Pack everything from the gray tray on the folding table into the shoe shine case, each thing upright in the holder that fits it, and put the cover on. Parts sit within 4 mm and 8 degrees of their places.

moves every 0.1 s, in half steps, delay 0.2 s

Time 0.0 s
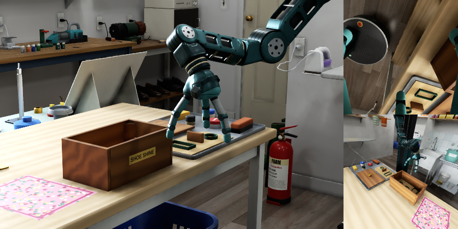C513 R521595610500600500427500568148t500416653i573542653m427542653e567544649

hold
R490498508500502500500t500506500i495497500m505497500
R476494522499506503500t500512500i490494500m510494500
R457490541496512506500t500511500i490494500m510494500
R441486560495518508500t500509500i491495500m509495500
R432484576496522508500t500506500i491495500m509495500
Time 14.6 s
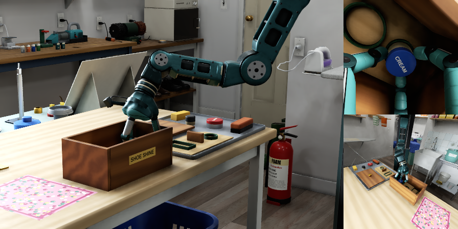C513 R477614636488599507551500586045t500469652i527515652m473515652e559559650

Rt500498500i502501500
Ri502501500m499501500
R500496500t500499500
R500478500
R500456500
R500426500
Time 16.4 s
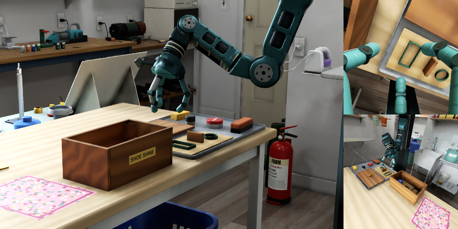C513 R498591670491600504565503576071t500456652i538522652m462522652e570563660

R560502598497516497500
R560502598497516495500
R558502598499516496500
R557504600499516496500
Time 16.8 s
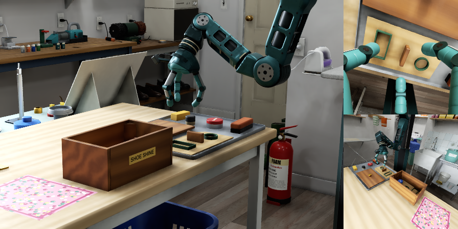C513 R510591690494600503574503568071t500456652i538522652m462522652e575563666

R560508598497516495500
R560512598497516495500
R558518596499516496500
R556524595499516496500
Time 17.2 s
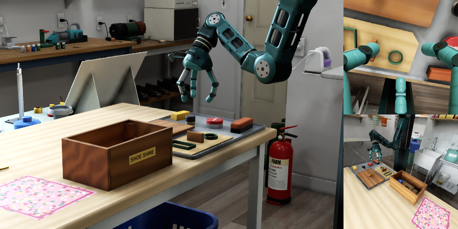C513 R523592711497600501581502559071t500456652i538522652m462522652e576562673

R556534591499516496500
R549548580501512498500
R538560562501508498500
R522558535
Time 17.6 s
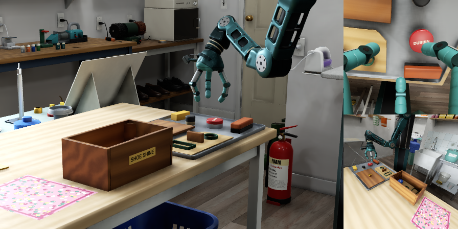C513 R535597730499600500587501549071t500456652i538522652m462522652e578560682

R506544513
R500524500
R499508497
hold
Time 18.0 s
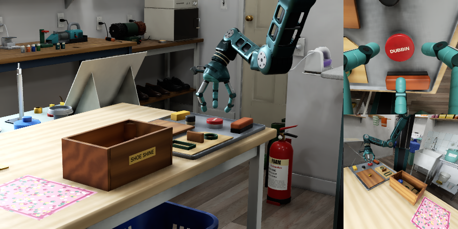C513 R540609739500600499589500546071t500456652i538522652m462522652e580558686

hold
R500512500
R500526500
R500536500
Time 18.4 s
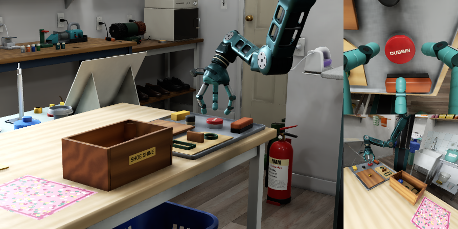C513 R540610739500600500589500546071t500456652i538522652m462522652e580559686

R500536500t500503500i498499500m502499500
R500530500t500502500
R500522500t500506499i492495499m508496499
R500512500t500501500i499500500m500500501
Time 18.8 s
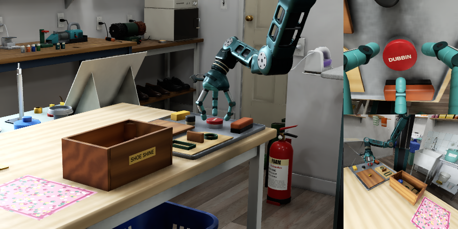C513 R540616739500600500589500546071t500456652i538522652m462522652e580559686

Rt500505499i494497499m506497499
Rt500499501i502501501m499501501
Rt500501500i499499500m502499500
Rt500503501i497498501m504498501
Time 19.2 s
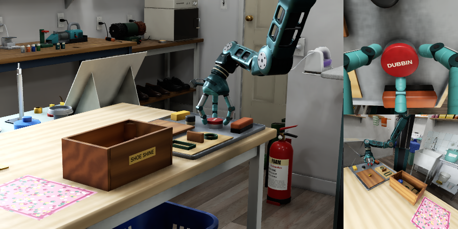C513 R540619738500600500589500546060t500461652i533519652m467519652e580559685

hold
Rt500504500i496498500m504497500
Rt500501500i499499500m502499500
Rt500506499i493496498m507496498
Rt500510497i487492495m513492495
Rt500513496i483490494m517490494
Ri484491494m516491494
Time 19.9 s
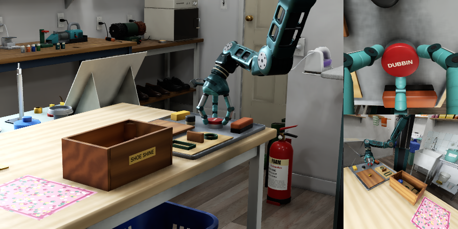C513 R540619738500600500589500546055t500464653i531518653m470517653e580559685

hold
hold
R500478500
R497456497
R489430484
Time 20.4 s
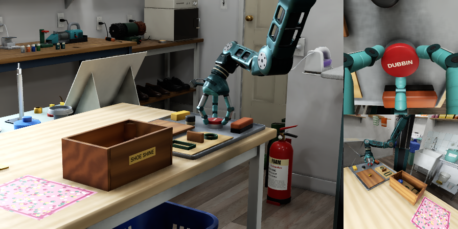C513 R540619738500600500589500546052t500465652i530517652m471517652e580559685

R477418463
R461420440
R450436422
R443452411
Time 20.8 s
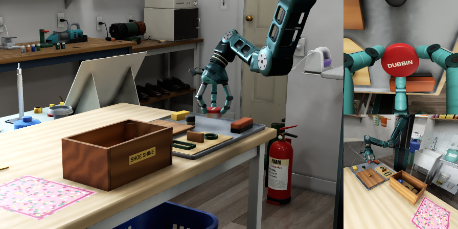C513 R538606735500600500589500546052t500465652i529517652m471517652e579559684

R441462406
R437470405
R437476405499498502500
R437482405
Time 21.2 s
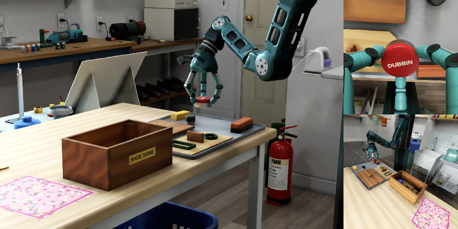C513 R527595718500600501589499546052t500465652i529517652m471517652e577562675

R438484403
R436486402
R436488402
R436492402
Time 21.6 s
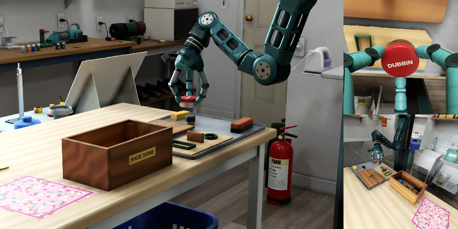C513 R515592701500600501588500547052t500465652i529517652m471517652e574563668

R436494402
R438494403497498501500
R438494403
R436496402
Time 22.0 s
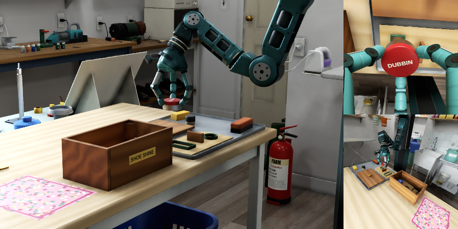C513 R501590678500600501588499547052t500465652i529517652m471517652e569563662

R437498400
R437498400
R438500403
R436498402499498502500
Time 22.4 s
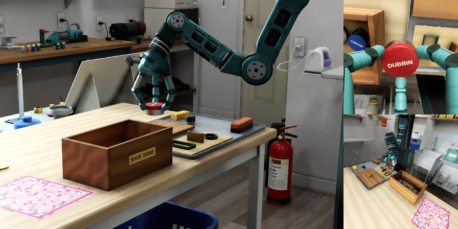C513 R487589658500600500588500547052t500465652i529517652m471517652e561560657

R438498403
R438498407
R445500414
R455498432
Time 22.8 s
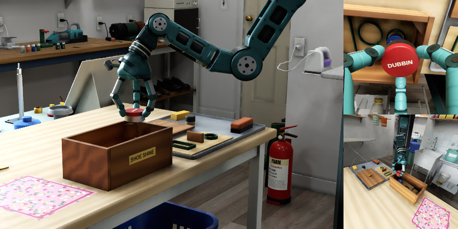C513 R474589638500600500588500548052t500465652i529517652m471517652e551555650

R469498454
R484498478
R496500492
hold
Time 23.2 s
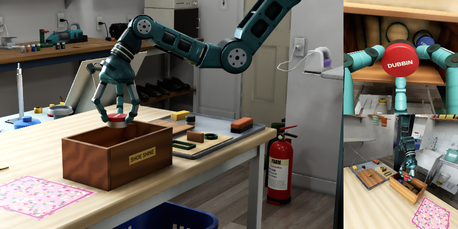C513 R465589623500600500588500548052t500465652i529517652m471517652e543550643

hold
hold
R499518502
R501540503
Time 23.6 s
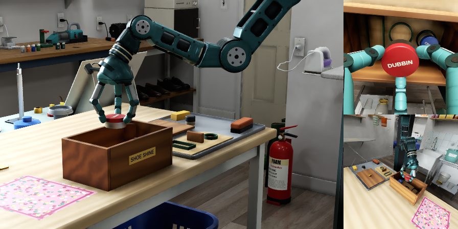C513 R464589622499600500588501548052t500465652i529517652m471517652e543549642

R501568503
R502582501500498500500
R502586501i486490495m515491494
R500578500
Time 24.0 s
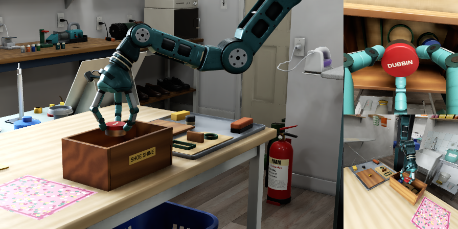C513 R464596623500600500588500548052t500465652i529517652m471517652e544550643

R500560500
R500540500
R500528500
R500522500
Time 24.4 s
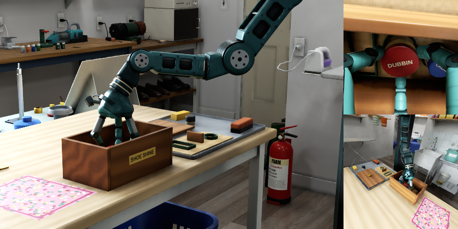C513 R465612623500600500587500549052t500465652i530517652m471517652e545551643

R500512500i486490495
R500504500i486490495
Ri486490495
Ri486490495
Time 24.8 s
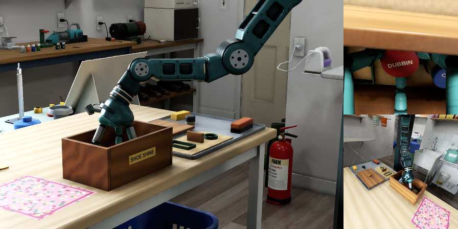C513 R465617623500600500587500549052t500465652i530517652m471517652e544551643

Rt500509497i489492496m511493496
Rt500503499i496497499m504498499
Rt500499500i501500500m499500500
Rt500499500i501501500
Rt500498500i502501500m499501500
Rt500498500i502501500m498501500
Rt500496500i503502500m496502500
Rt500497500i503502500m496502500
Rt500499500
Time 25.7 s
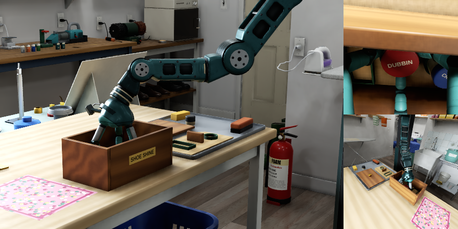C513 R465617623500600500587500549058t500461652i532519652m468518652e545551643

hold
R500496500
R500480500
R501460503
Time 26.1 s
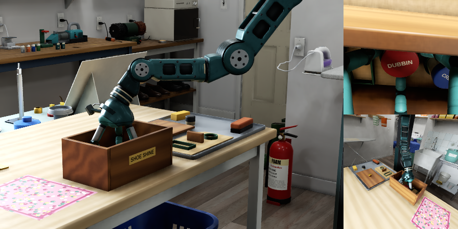C513 R465617623500600500587500549064t500459652i535520652m465520653e545551643

R508436509500504500500
R520420522500508500500
R539418541502512501500
R557430557502518501500t500497500i503501500m497501500
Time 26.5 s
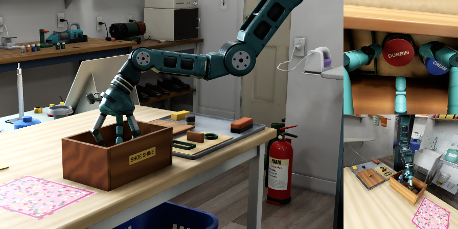C513 R465608624499600500588501547064t500459652i535520652m465520653e546552643

R567448569501522503500
R574464576501524503500
R576478581503524503500
R577486583504524501500
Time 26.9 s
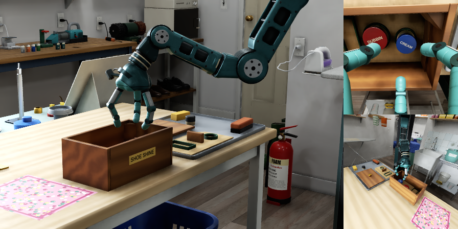C513 R477594636497600501593503536069t500457652i537521652m463521652e555558647

R579494584504524501500
R577498583501524503500
R578500581501524503500
R578500581501526503500
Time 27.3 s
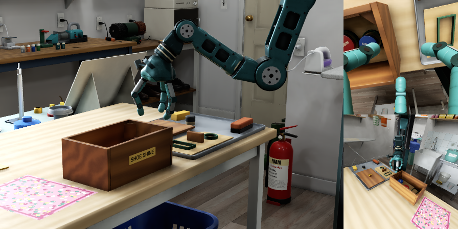C513 R493591652495600503598505520070t500457652i537522652m463522652e570563652

R578502581503524503500
R578502581503524505500
R578502581501524504500
R576502581501524504500
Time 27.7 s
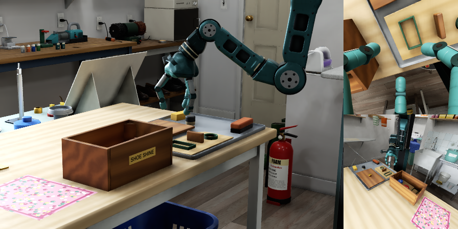C513 R509591669492600505600508502070t500457652i537522652m463522652e585566654

R576502581501524503500
R576502581501524503500
R576504581501524504500
R578506581501524504500
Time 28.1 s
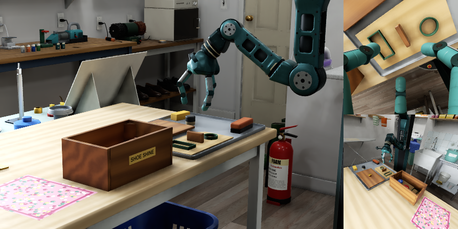C513 R525592686489599506598511485070t500457652i537522652m463522652e597567650

R578508581501524504500
R578510581501524504500
R578514581501524504500
R576518581501524503500
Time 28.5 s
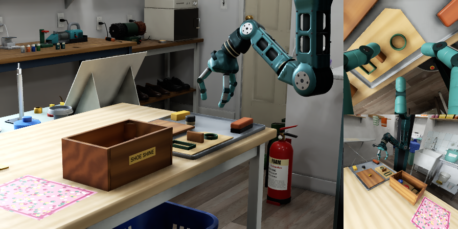C513 R540593702486599507594515469070t500457652i537522652m463522652e599566644

R574524580501524503500
R573532578501522504500
R565546569499516504500
R554556554499510502500
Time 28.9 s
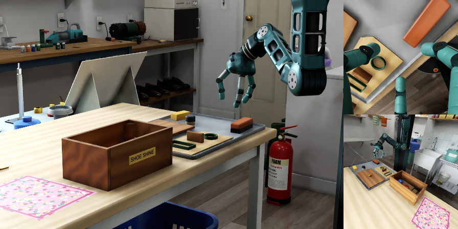C513 R556597719484598509587518454070t500457652i537522652m463522652e596566645

R530554531
R513544513
R502526501
hold
